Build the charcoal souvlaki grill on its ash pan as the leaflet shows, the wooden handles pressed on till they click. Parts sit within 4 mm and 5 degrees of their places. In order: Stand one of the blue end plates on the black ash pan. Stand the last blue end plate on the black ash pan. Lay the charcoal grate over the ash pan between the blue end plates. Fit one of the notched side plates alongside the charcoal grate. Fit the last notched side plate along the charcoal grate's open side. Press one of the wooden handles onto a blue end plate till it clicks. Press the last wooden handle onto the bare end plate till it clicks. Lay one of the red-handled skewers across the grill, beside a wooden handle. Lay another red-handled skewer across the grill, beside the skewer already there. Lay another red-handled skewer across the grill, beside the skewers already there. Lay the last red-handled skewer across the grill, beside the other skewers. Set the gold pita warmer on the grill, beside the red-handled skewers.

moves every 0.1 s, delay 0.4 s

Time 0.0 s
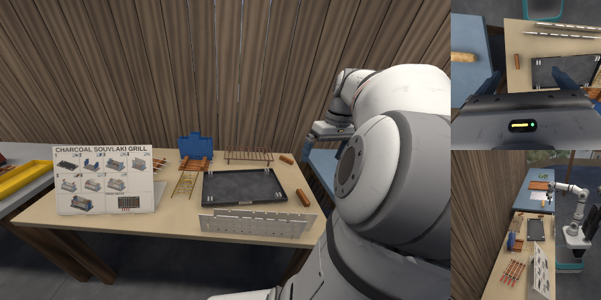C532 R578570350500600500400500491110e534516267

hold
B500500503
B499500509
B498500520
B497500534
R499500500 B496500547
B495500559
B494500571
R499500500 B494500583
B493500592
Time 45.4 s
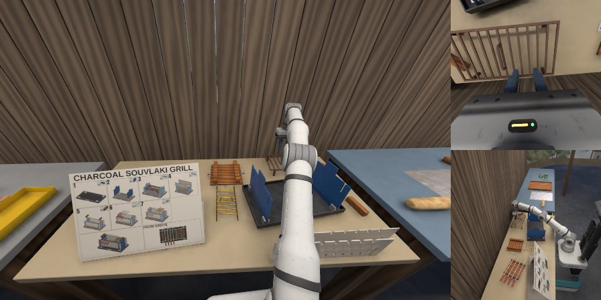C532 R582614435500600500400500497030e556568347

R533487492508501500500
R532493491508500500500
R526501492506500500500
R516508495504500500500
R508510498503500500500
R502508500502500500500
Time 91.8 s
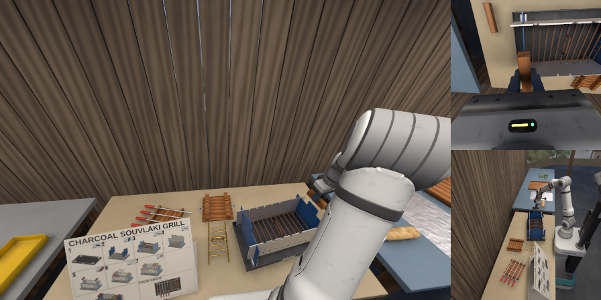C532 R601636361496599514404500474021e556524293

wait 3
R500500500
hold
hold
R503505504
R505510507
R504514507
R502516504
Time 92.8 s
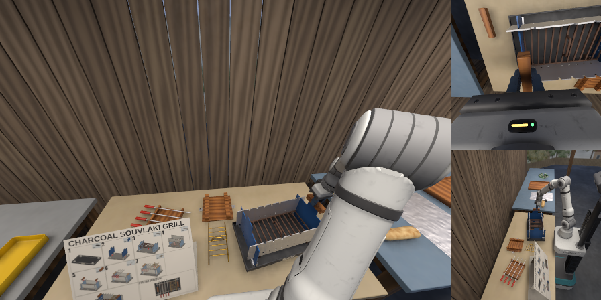C532 R600639360496599514403500476021e556524293

R500515501
R500514500
R500511500
R500509500
R500511500
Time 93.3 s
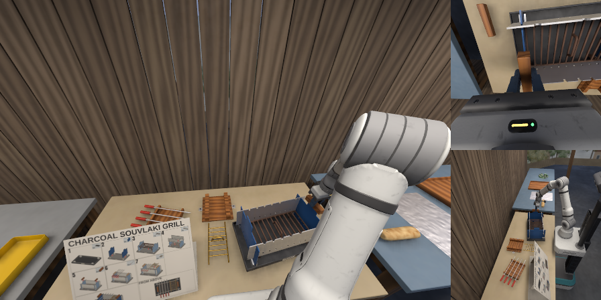C532 R602646362496599514403500476021e560527298

R500514500
hold
hold
hold
hold
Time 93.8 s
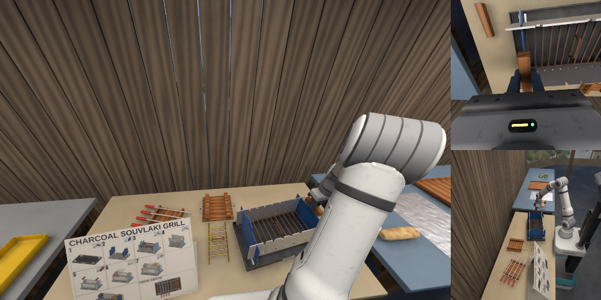C532 R602648363497599515403500476022e561528300

R500508500
R500504500
R500502500
R499499500
hold
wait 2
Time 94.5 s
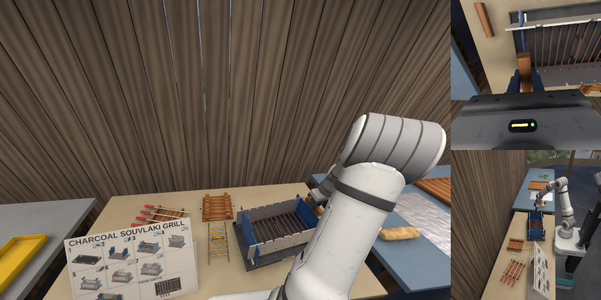C532 R602648362496599515403500476021e561528299

R500498500
hold
hold
R500500500500500500500
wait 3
R500500500500500500517
hold
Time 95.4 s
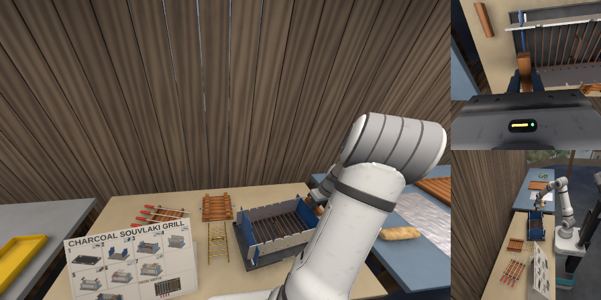C532 R602648362497599515403500476021e561528299

hold
hold
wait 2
R500497500
R500492500
R500485500499500500500
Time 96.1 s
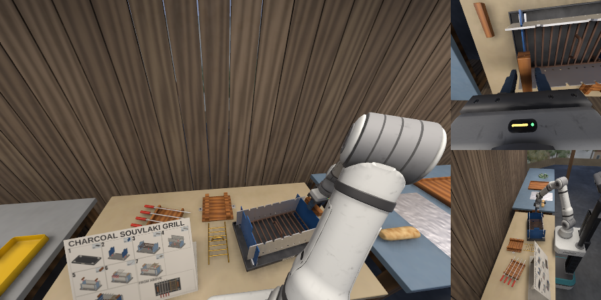C532 R602648362497599515403500476038e561528299

R500481500
R503478500499500500497
R509474497499500500497
R521476493497499499500
R537490487495499499500
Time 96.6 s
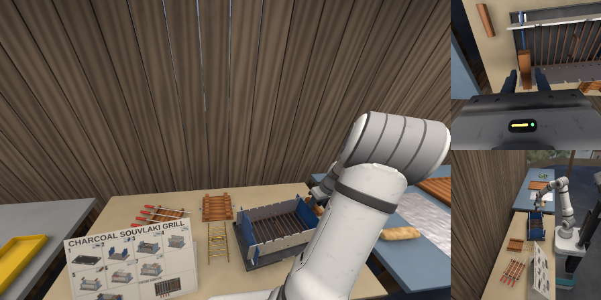C532 R602642362497599514403500476038e559526297

R549510483492499499500
R551528482491499498500
R544539481491498497500
R535548480491498497500
R528553479491499497500
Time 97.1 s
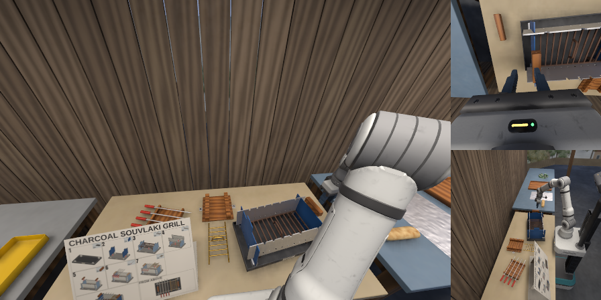C532 R618638356498600506403499475035e563527296

R522556480491499497500
R516552482492499497500
R510545486494499498500
R507536490497499498500
R503525495498499499500
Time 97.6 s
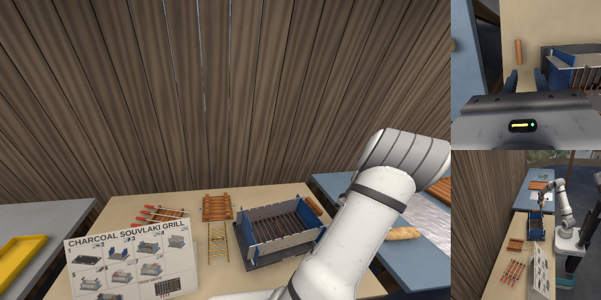C532 R632660348502600492404499473035e579539305

R501515497
R500508500
R500505500
hold
hold
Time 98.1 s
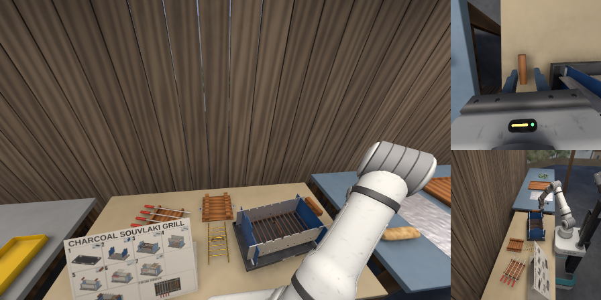C532 R636677343504599486404500471035e587548311

hold
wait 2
R503508504500502500500
R507517508500504500500
R506528508
R503532504500502500500
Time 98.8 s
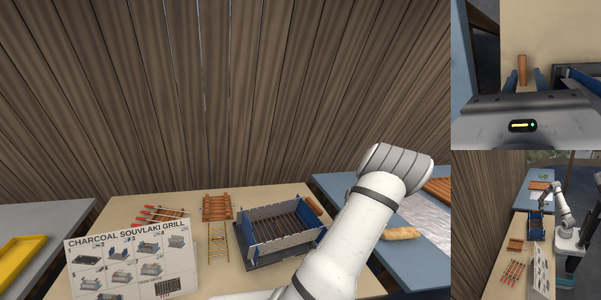C532 R636678343504599486404500471035e588549311

R500527500
R500518500500500499465
R500509500
R500505500500500500500
hold
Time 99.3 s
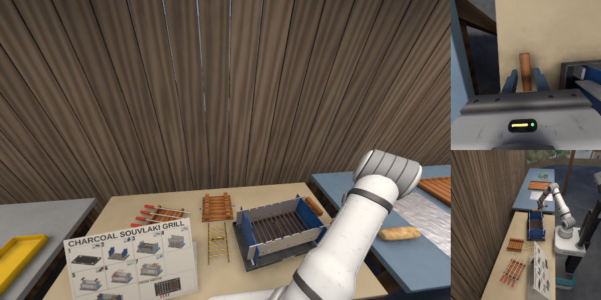C532 R638691345503599485403500476035e593558316

hold
hold
hold
hold
R499491500
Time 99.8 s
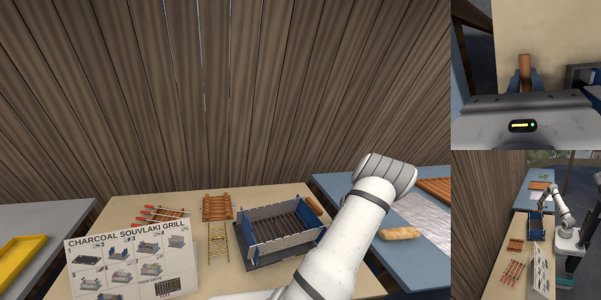C532 R638693346504599485403500476021e594560317

R499480500
R499467500
R498458500
R496447500
R492439500
R486436499
R481438500
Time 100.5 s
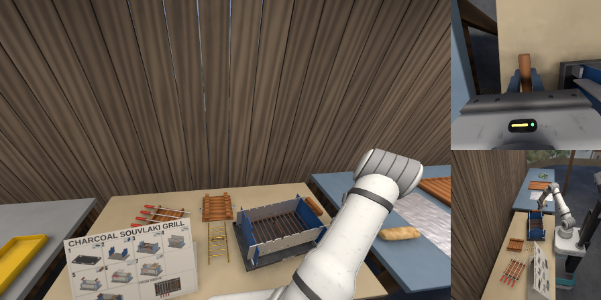C532 R637682346504599485403500475021e590553314

R473442500
R465446500
R456453499
R449460499
R443470498
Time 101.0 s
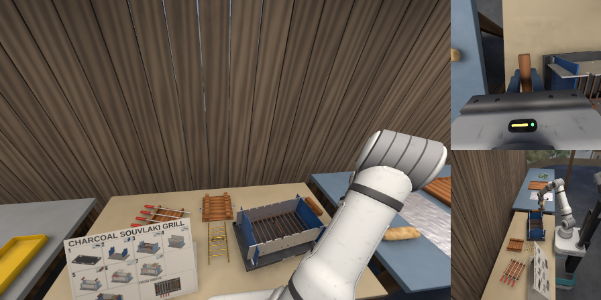C532 R629651346504599485403500475021e574535303

R440477498
R437484498
R436488499
R435492498
R434493498
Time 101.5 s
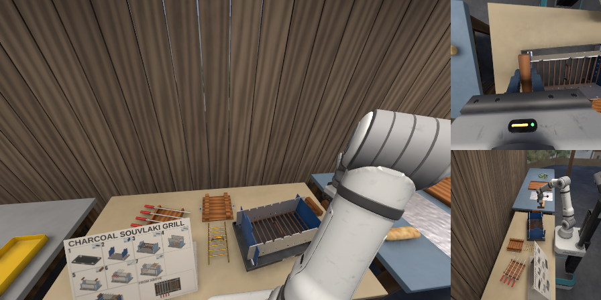C532 R601632345504599485403500475021e554523292

R434495497
R434498497
R435502497
R435504497
R435508497
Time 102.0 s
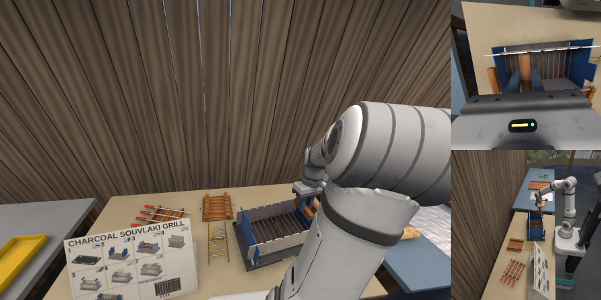C532 R571628344504599485403501475021e539518281

R437512497
R444516498
R454518498
R469519499
R482517499
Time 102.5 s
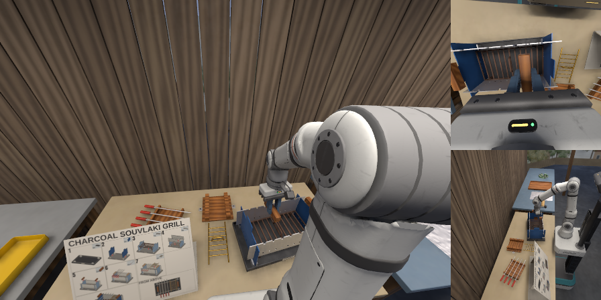C532 R536631342504599485403500475021e533517276

R491514501
R496510501
R499505500
hold
hold
